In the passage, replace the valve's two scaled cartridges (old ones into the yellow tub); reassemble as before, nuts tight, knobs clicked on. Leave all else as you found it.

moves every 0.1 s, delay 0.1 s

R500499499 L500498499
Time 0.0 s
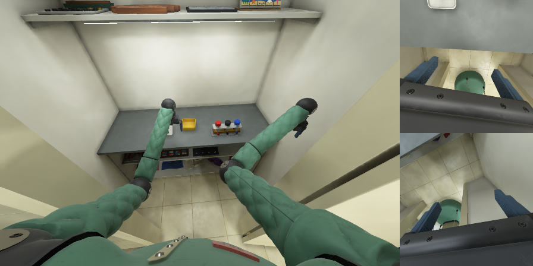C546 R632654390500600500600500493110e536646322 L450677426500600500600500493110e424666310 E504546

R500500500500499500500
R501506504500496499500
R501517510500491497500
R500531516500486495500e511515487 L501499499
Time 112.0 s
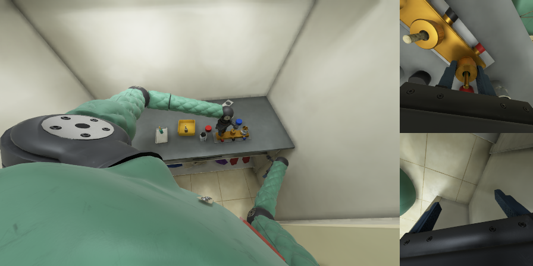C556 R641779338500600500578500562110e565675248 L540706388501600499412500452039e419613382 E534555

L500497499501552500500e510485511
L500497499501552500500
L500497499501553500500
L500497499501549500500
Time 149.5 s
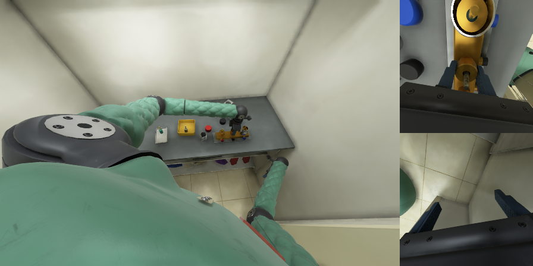C556 R641779337500600500578500562110e564675248 L560707390500600500515500401039e437630375 E534555

L500498498500447500500
L500498498500447500500
L500498498500447500500
L500498498500447500500e506520483
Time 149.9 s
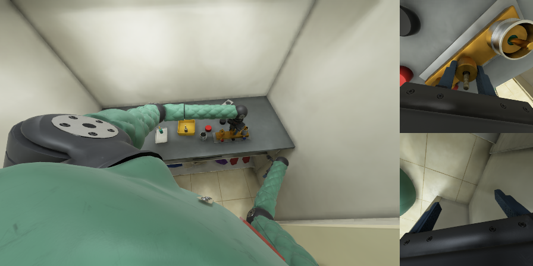C556 R641778337500600500578500562110e564675248 L560706390499600500580500440039e436638369 E534555

L500498498500447500500
L500498498500447500500
L500498498500446500500
L500498498500446500500e510521479
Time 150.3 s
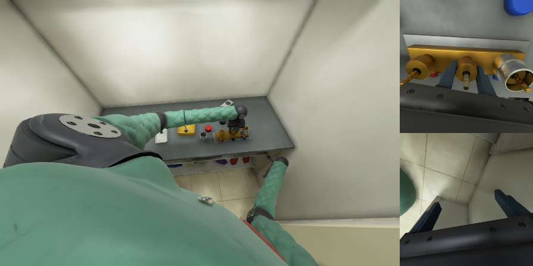C556 R641779337500600500578500562110e564675248 L560706391500600499599500514039e437647360 E534555

L500498498500447500500
L500498498500448500500
L500498498500447500500
L500498498500450500500e515520476
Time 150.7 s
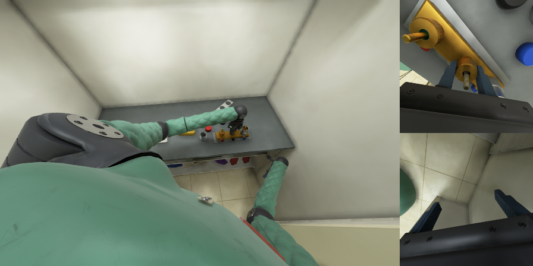C556 R641779338500600500578500562110e564675248 L560706391500600499561500580039e440657349 E534555

L500498498500469500500
L500498498500488500500
hold
hold
